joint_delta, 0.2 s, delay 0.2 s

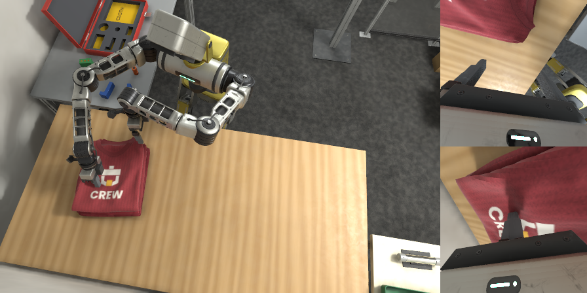R joints 95 31 -107 66 -85 54 100, 645 -184 864, 40 18 -90, -82 -37 -44, 0. L joints 108 0 -82 85 -77 101 22, 375 -75 1023, 8 4 -100, -91 -41 -9, 110. Torso joints 329. Base. Camera 694 425 2104, -33 -15 -93, -44 90 1

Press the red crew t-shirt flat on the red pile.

R523505509506509526499500 L500500500500500500500499 B500500500
